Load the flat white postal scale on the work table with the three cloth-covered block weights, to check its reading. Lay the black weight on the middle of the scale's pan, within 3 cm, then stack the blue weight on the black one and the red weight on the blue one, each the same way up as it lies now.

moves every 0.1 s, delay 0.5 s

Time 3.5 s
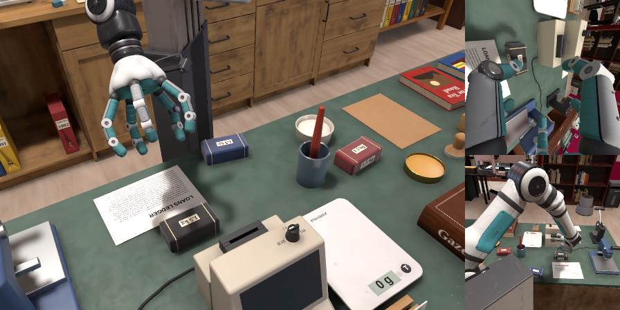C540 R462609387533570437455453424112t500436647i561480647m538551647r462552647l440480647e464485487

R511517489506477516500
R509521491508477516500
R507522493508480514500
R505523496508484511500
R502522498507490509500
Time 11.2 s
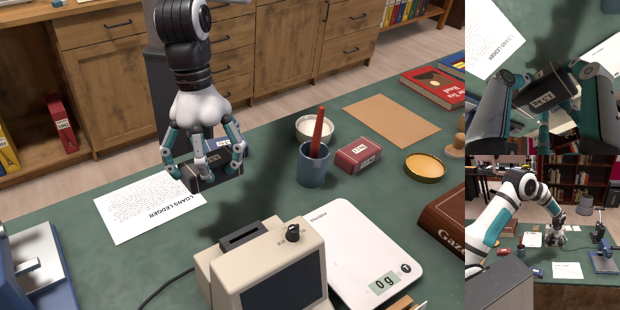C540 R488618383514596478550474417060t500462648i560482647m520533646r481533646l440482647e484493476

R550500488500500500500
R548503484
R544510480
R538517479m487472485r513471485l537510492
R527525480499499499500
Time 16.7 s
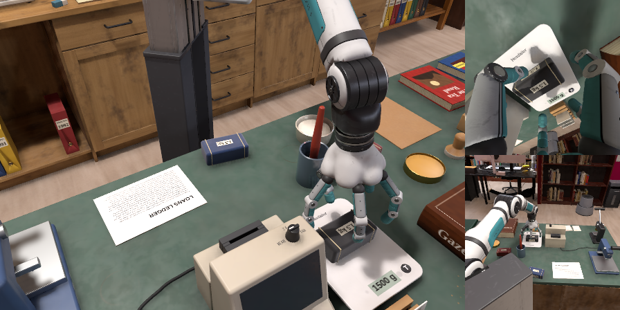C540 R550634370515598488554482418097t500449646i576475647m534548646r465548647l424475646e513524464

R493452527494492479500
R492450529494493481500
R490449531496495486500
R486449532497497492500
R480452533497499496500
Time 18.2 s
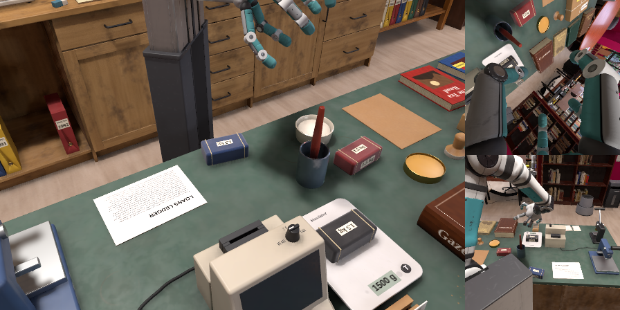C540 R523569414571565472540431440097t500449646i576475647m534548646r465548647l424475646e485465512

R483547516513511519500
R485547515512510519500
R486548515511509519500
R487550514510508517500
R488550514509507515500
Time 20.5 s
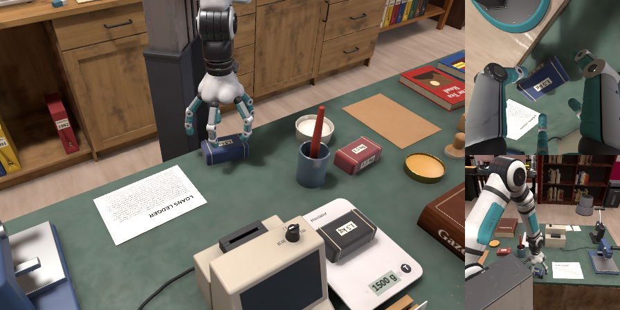C540 R490641438503600492532491406097t500449646i576475647m534548646r465548647l424475646e488485483

R501518499
R501520500
R501519500
R500516500500500500500
R500513501
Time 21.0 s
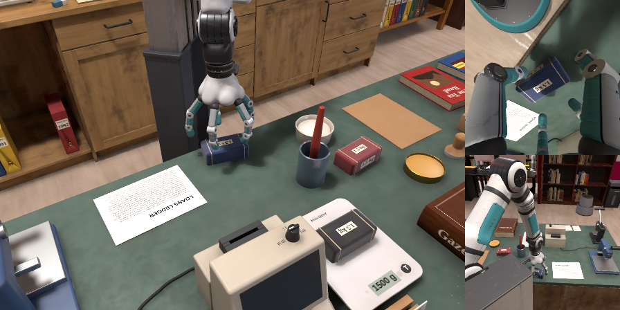C540 R490642438503600492532491406097t500449646i576475647m534548646r465548647l424475646e488485482

R500509502
R500504501
hold
hold
Ri498501500m499498500r501499500l502501500
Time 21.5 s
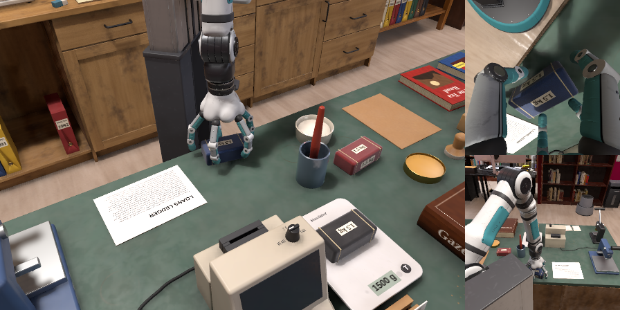C540 R490653437503600492532492406097t500449646i576475647m534548646r465548647l424475646e488493475

Rt500504500i495502500m497496500r503496500l505502500
hold
Rt500504500i495502500m497496500r503496500l505501500
Rt500504500i495502500m497496500r503496500l505501500
Rt500504500i495502500m497496500r503496500l505501500
Rt500505500i495501500m497496500r503496500l505502500
Rt500505500i495501500m498496500r503496500l505502500
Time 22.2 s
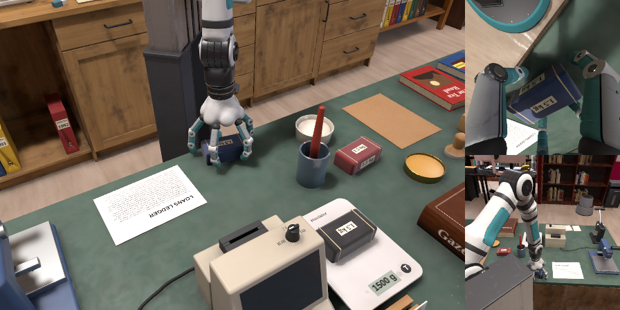C540 R490655437503600492532491406092t500451646i573476647m533546646r467546647l427477646e488496474

Rt500505500i495501500m497496500r503496500l505502500
Rt500505500i495502500m497496500r503495500l506502500
Rt500505500i495502500m497496500r503495500l506502500
Rt500505500i495502500m497496500r500499500l505502500
Rt500505500i499500500m501500500l501500500
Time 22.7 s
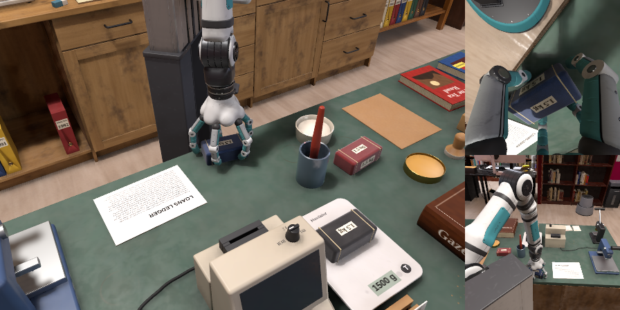C540 R490655437503600492532491406079t500457647i566479646m529541647r471541647l434478646e488496474

Rt500508497i486505500m493489497r508488496l514504500
Rt500517493i472509497m485478491r517476490l529509497
Rt500524488i460513492m478469484r523468483l540513491
Ri461512491r520470484
Rm484471486r516471485
Rr515470486
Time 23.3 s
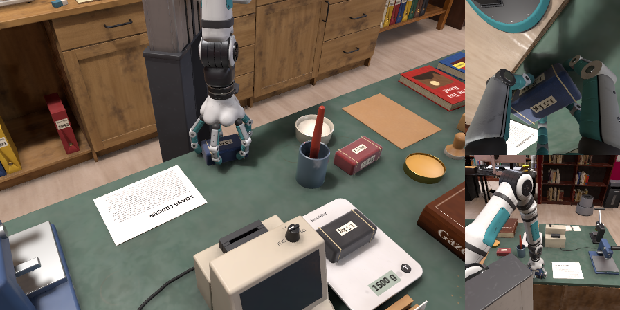C540 R490655437503600492532491406069t500464647i562480646m526537647r473538647l438480646e488496474

Rm486471486r514470486l539511491
hold
R500497501
R500492501m487470486r513469486
R501485499
R502475495
R503467491m488471486r512470486
R504458484499499500500
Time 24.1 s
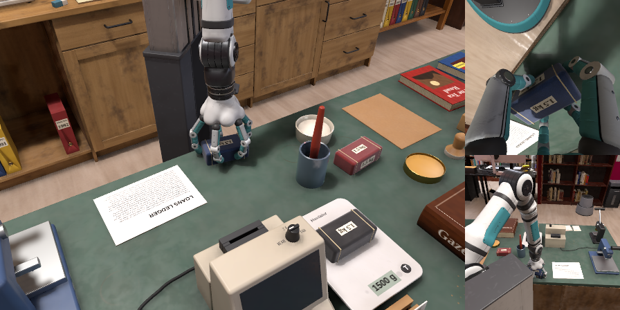C540 R490655437503600492532492406062t500465646i560481646m522535646r478535646l440481646e488496474

R506455477i461511491m489470486r511469486
R509456470500498500500
R511460467500497500500
R513462463500497500500m490470487r510470487l538513491
R516465461500496500500
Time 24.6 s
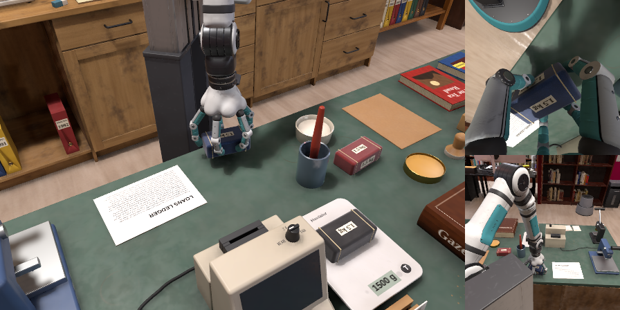C540 R491645435503600492532492406062t500464646i560481647m522534646r478534646l441480646e489490478

R519469459500496500500
R521473459500496499500m491470487r509469487l539513491
R524478459499495499500
R527484460499495499500
R531490461499496499500
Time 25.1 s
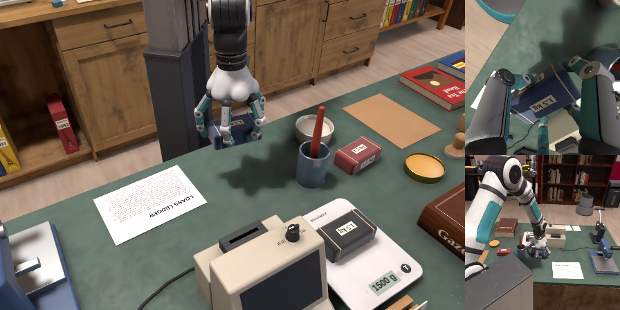C540 R497625417503600492536492407062t500464646i560480647m522534646r478534646l440480646e491483485

R534494463499496500500i462513491m492470487r508469487
R537499466499496500500
R538502468499496499500
R539506471499496499500m493470487r507469487
R539508474499496499500
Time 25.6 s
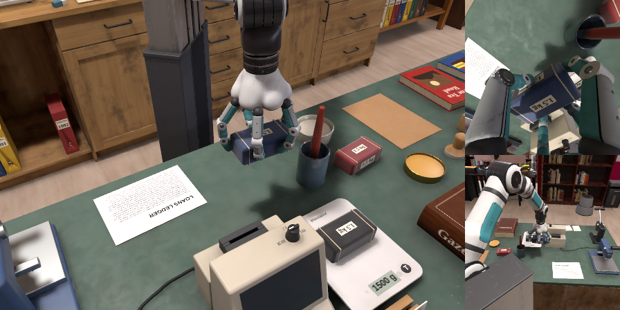C540 R511616394505600493544492411062t500464646i560480647m522533646r478534646l440480646e497489479

R537509478499498500500m494470488r506469488
R532510480498499501500
R525511485
R519510490
R511508494i461512491m495470488r505469487l539514490
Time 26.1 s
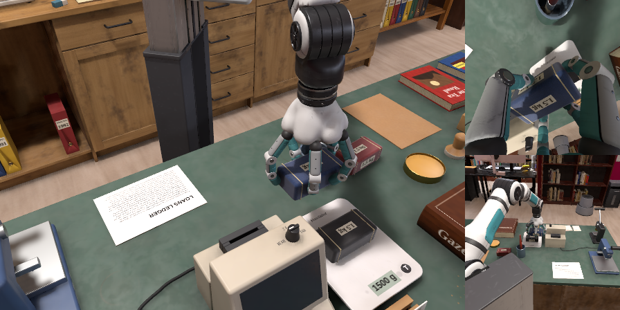C540 R533621377505600494551492414062t500464646i560480647m522533646r477533646l441480646e506507469

R506506497
R502501500
Ri462513491m496470488r504469488
R499493501
hold
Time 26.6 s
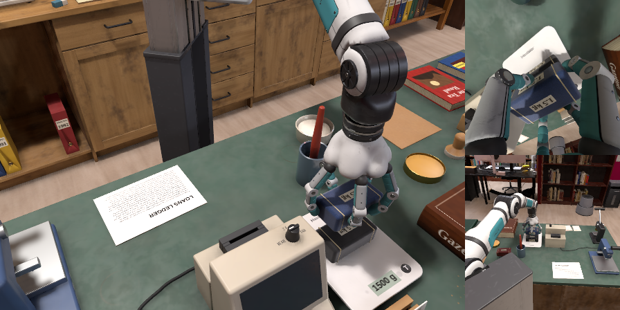C540 R548630368504600493552492415062t500464646i560480647m522534646r477533646l441480646e515529464

R499495502i461513491m497470488r503468488
R499498501500501501500
R499502501500502502500
R499505500
R499506500m498469488r502468488
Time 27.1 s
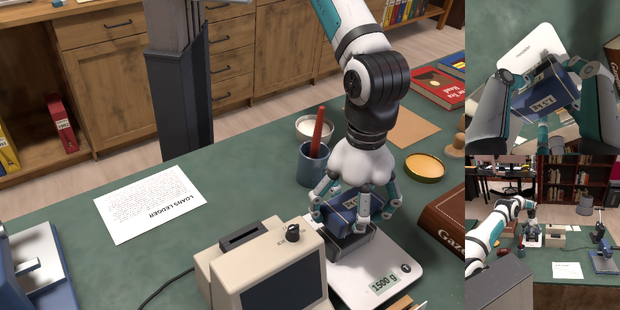C540 R549633367505600493552491415062t500464646i560480647m523533646r477533646l440480646e516534463

R499505501500500500500
R499504502
R500501501500499499500
R500498501
R499496502m499469489r502469489
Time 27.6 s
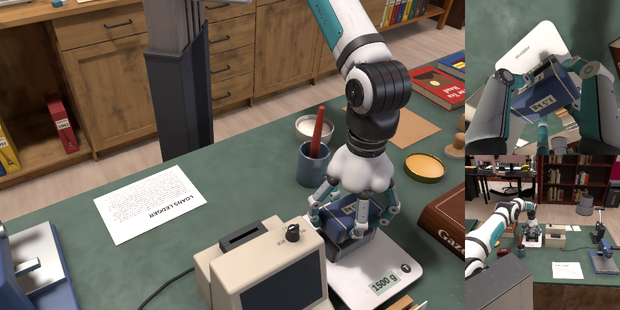C540 R549637367503600493551492414062t500464646i560480647m523533646r477533646l441480646e516538463

hold
R499496502500500500500
hold
hold
Rt500505497i489503500m503493498r497493498l513505500
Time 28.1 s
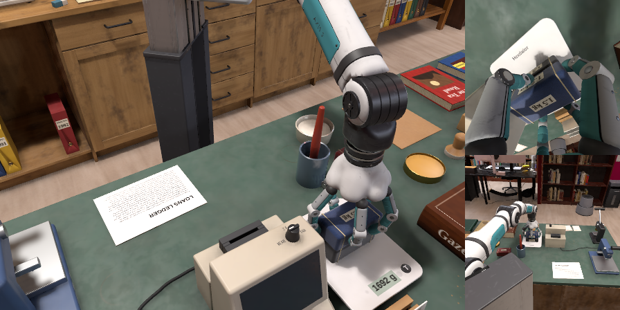C540 R549640367504600493552492415062t500464646i560479647m523533646r477533646l441480646e516543462

Rt500485499i513496498m507510501r493510501l487496498
Ri514496498m508511502r492511502l486496498
Rt500484500i514496498m508512502r492512502l486496498
R499504503i508498499m507510500r493510500
Rt500498501i503500501r495506499l497499501
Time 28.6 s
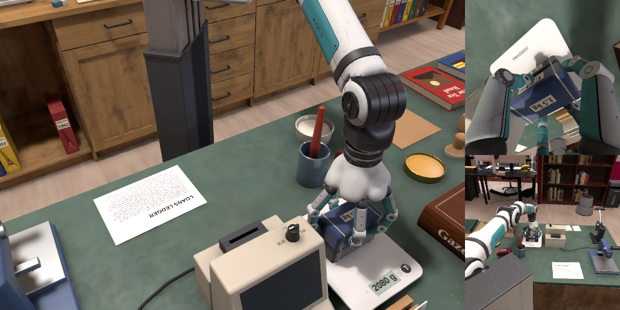C540 R549640367504600493552492415062t500463646i560479647m523533646r477533646l440480646e516543462

Rt500502501m503503499
Rt500503501i501500502r499501499l499500502
Rl499500501
R499499501t500501500
hold
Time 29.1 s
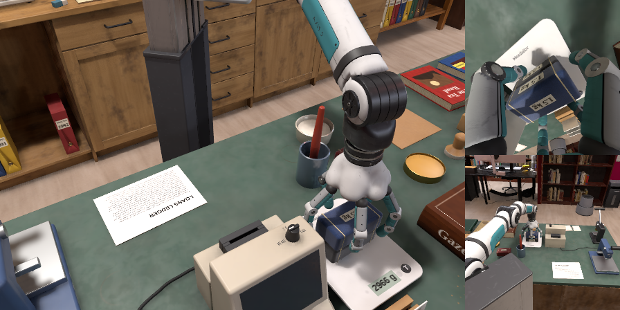C540 R549641367504600493552493415096t500446646i575475645m533546648r467547648l426475645e516543462

hold
hold
hold
R499498502
hold
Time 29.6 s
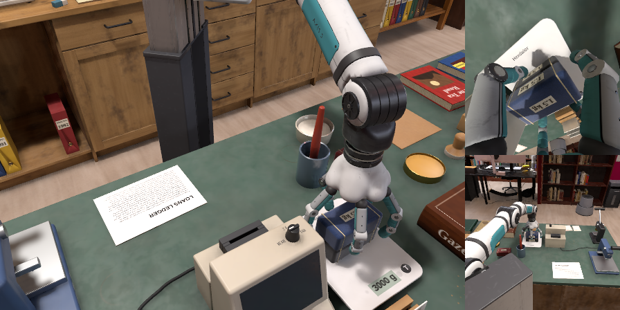C540 R549641367504600493552492415097t500449647i576475647m535548647r465548647l424475647e516544462

R499498502
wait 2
R500486502
R502474504498501502500
R506469507493505506500
R510472511488508510500
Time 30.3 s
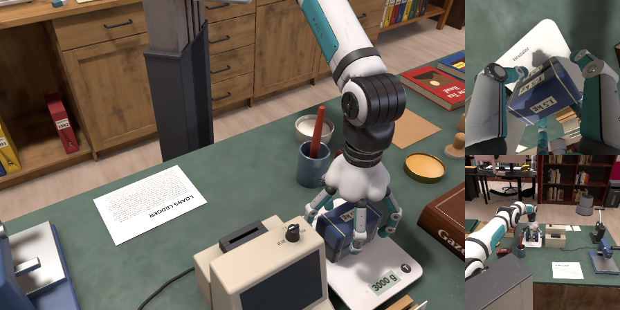C540 R549641367504600493552493415097t500449647i576475647m535548647r465548647l424475647e516543462

R513475513483510511500
R514479515480510512500
R515484516479509512500
R516487517479508511500
R517490518479507510500
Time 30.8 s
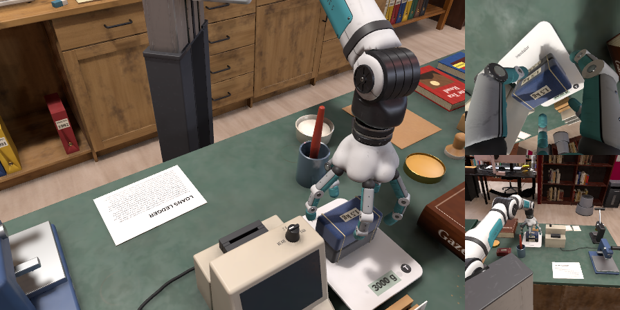C540 R551631369497599486548489413097t500449647i576475647m535548647r465548647l424475647e518532464

R517491519478507510500
R521491525478505509500
R525490533479501507500
R525493544487498503500
R523498553498495500500
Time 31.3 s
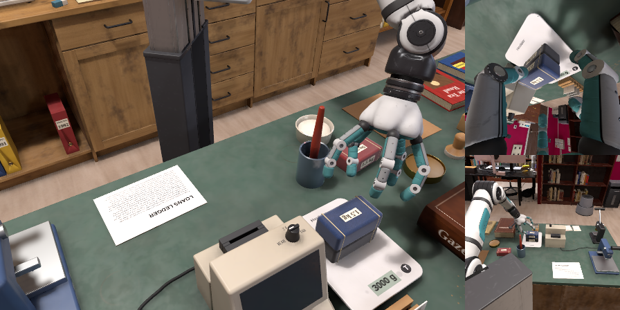C540 R558622376474584453538464415097t500449647i576475647m535548647r465548647l424475647e529512476

R516504554508492498500
R508511550514491496500
R502514540520490493500
R498514531524490491500
R496513524523490489500
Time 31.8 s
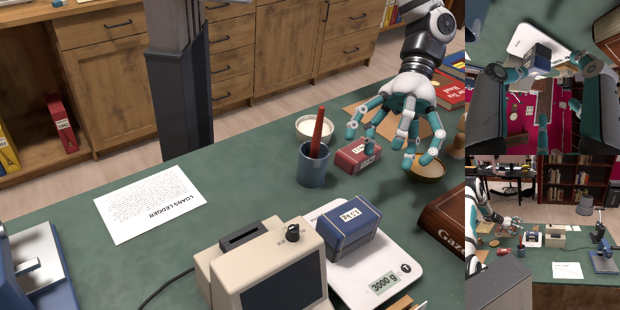C540 R571618394465563430540443428097t500449647i576475647m535548647r465548647l424475647e542507488

R497513521521490489500
R497513519518491490500
R496514517516492490500
R496515515514493491500
R497515513512494493500
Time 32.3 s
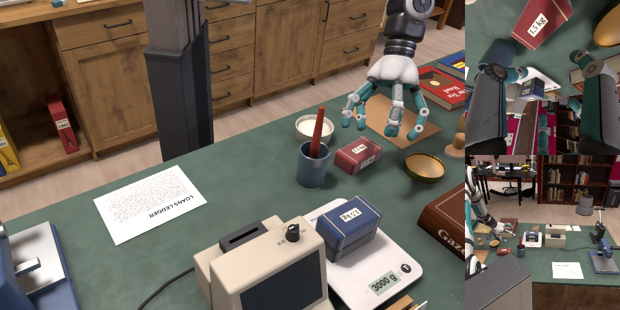C540 R574625417484585449549462422097t500449647i576475647m535548647r465548647l424475647e538494496

R497516511510495494500
R498515507507497495500
R498512504504498497500
R499506502
R499502502501500499500
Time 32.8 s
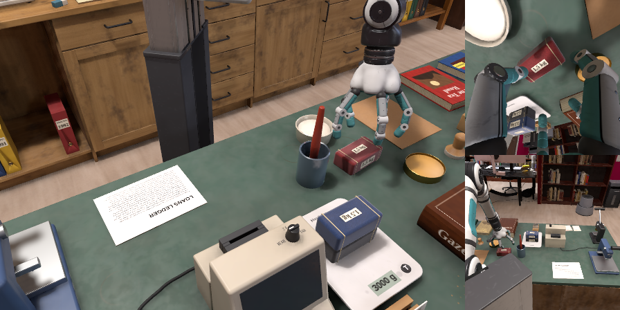C540 R573633428504597476557478421097t500449647i576475647m535548647r465548647l424475647e531492492

hold
hold
hold
hold
R499499500
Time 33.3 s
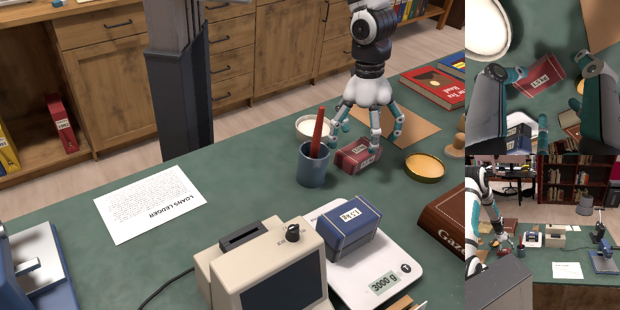C540 R572640431510598486559482422097t500449647i576475647m535548647r465548647l424475647e530495488

hold
R499499500
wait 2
R499506501
R499513501500501501500
R498517501
R498519501
R498519501
R499517501
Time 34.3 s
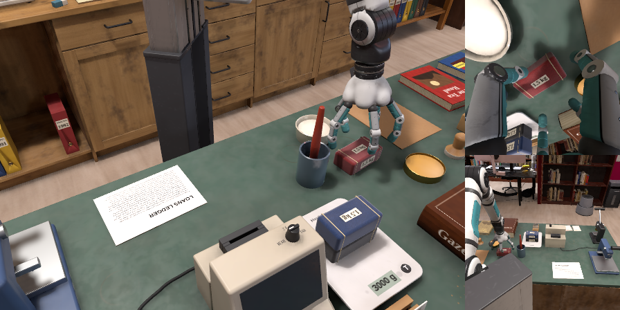C540 R572640431511598486559483421097t500449647i576475647m535548647r465548647l424475647e530495488

R499512501
R499508501
R499504501
hold
hold
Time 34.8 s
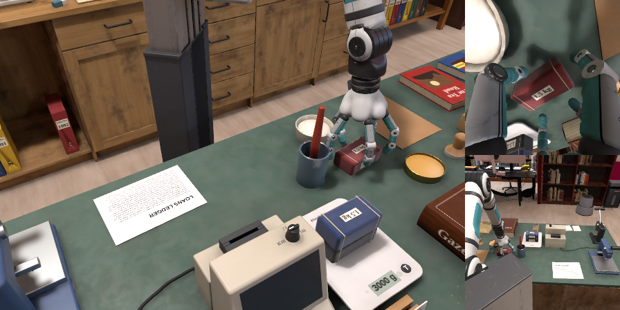C540 R572650431510599486559483421097t500449647i576475647m535548647r465548647l424475647e533502484

Rt500501500m499499500r501498500l502501500
Rt500504500i496501500m497496500r503496500l505502500
Rt500508500i493503500m495493500r505493500l508503500
Rt500510500i490503500m494491500r506491500l510503500
Rt500511500i490504500m493491500r506490500l511503500
Rt500511500i490503500m493490500r507490500l511504500
Rt500511500i490503500m493490500r507490500l511504500
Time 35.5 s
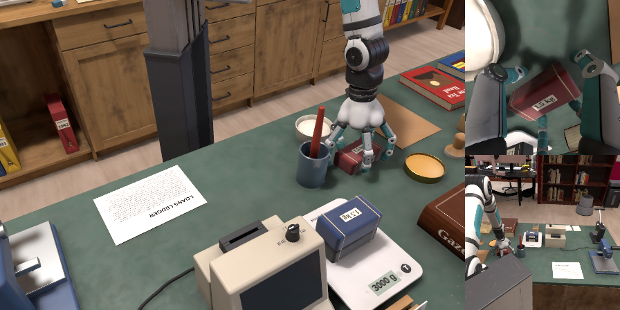C540 R571654431510599486559483421097t500449647i576475647m535548647r466548647l424475647e534505483

Rt500506500i490503500m500499500r500501500l511504500
Rt500506497i493502500m495493497r504493497l507502500
Rt500515493i479507498m487481491r513481492l522506498
Rt500523488i465510494m479470484r520469485l535510493
Rt500525488i462512492m479469484r520469484l538511491
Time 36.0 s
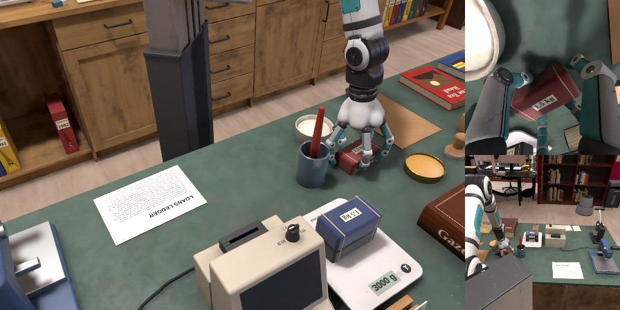C540 R571654431510599486559483421071t500462647i564479647m527537647r473537647l438480647e534505483

Rm482470485r518470485
R499498501499500499500m484470485r517470485
Rm485470485r516470485
hold
hold
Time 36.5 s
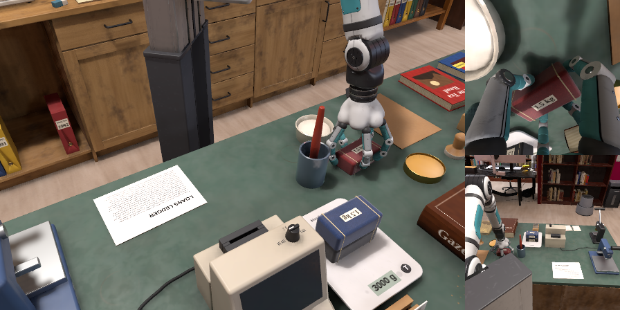C540 R571654431509599487559484421064t500465646i561481647m522535646r477536646l441482647e534505483

R500492501i463510492m486469485r515469485
R501485500
R503474497
R506466494i463512493m487470486r514470486
R511458489
R517458481500501499500
